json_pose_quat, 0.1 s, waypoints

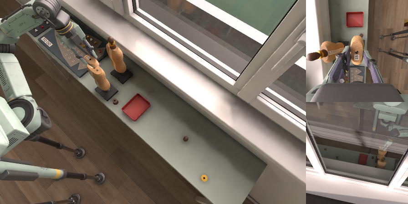R 577 43 326, 9 -26 -96, -100 -7 -7, 36. Base. Camera 435 -530 1006, 26 30 -92, 72 -70 -2
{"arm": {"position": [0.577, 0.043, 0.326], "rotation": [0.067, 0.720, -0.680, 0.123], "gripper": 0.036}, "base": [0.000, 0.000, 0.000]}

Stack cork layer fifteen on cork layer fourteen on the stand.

{"arm": {"position": [0.579, 0.040, 0.319], "rotation": [0.062, 0.719, -0.682, 0.122], "gripper": 0.032}}
